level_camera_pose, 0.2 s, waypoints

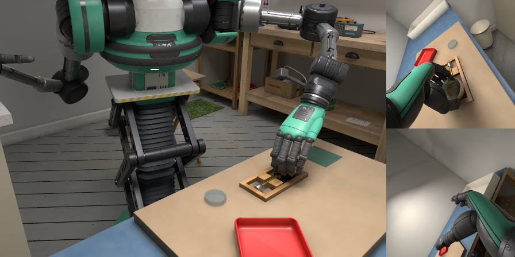R -361 148 617, 92 -10 -37, -37 -4 -93, 96, tips 15 -12 123, 21 106 124, 4 106 125, -13 107 122, -28 104 102. L 214 370 635, -1 100 1, 68 0 73, 50, tips 15 -15 124, 21 -81 125, 3 -80 125, -12 -75 122, -27 -77 109. Base. Camera 1248, 0 41 91, 100 -1 0
R410537404592490463463496407096t500500500i500500500m500500500r500500500l500500500 L553592409499600501568500573050t500500500i500500500m500500500r500500500l500500500 B500500500

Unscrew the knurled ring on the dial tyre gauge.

L553593409499600501538500593035t504472494i499516498m501507499
